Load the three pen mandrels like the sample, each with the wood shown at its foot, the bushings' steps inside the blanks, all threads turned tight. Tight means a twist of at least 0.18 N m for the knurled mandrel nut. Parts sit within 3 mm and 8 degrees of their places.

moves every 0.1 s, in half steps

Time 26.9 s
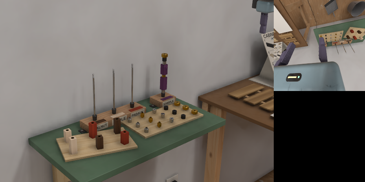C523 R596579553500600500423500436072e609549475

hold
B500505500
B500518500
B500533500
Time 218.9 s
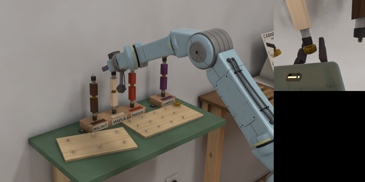C523 R472629606444546569423501436030e548581512

R543488461
R524496500
R489510542
R462512559
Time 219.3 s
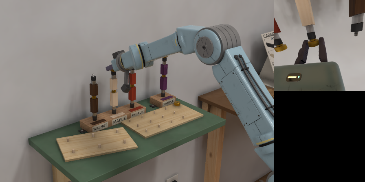C523 R473628607443546568423500436029e552577511

R460512542
R479508503
R510496464
R538488447
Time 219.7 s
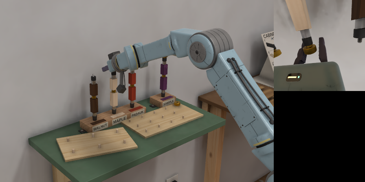C523 R472629606444546568423501436030e548581512

R536488457500490500500
R515494487499480499500
R507498505499474499500
R504496502500472500500
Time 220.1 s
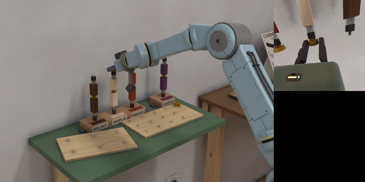C523 R475627603435547559433501425029e562577517

R504498499501472501500
R504496499501478501500
hold
R500498500499496501500
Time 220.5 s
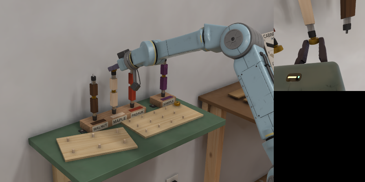C523 R476627602427546551443501418029e573581526

hold
R501502501500500500487
hold
R501500501
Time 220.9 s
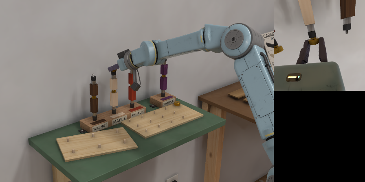C523 R476627603427546550444501417025e573581527

hold
hold
hold
R500502500500506500500
